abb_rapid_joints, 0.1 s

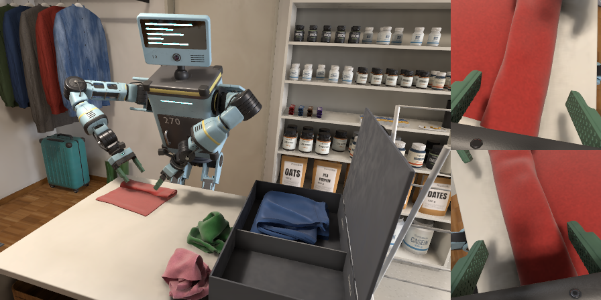R joints 129 43 -140 122 108 -12 154, 392 -103 869, 4 66 -75, 98 -17 -10, 90. L joints 129 30 -137 115 116 -17 142, 406 55 866, -4 -58 -81, -100 5 1, 96. Torso joints 439. Base. Camera 1453 667 1467, -90 -28 -35, -31 95 4
T_ROB_R: MoveAbsJ [128.6,43.0,-139.6,122.0,107.6,-12.0,153.8], vmax, fine, tool0;
T_ROB_R: g_MoveTo 90.1;
T_ROB_L: MoveAbsJ [128.9,29.7,-136.8,115.1,115.8,-16.5,142.4], vmax, fine, tool0;
T_ROB_L: g_MoveTo 95.9;
Set_torso [439.5];
Set_base [0.0,0.0,0.0];

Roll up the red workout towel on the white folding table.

T_ROB_R: MoveAbsJ [129.1,40.8,-141.1,121.9,103.7,-9.8,153.0], vmax, fine, tool0;
T_ROB_R: g_MoveTo 96.1;
Set_base [0.0,-0.1,0.0];
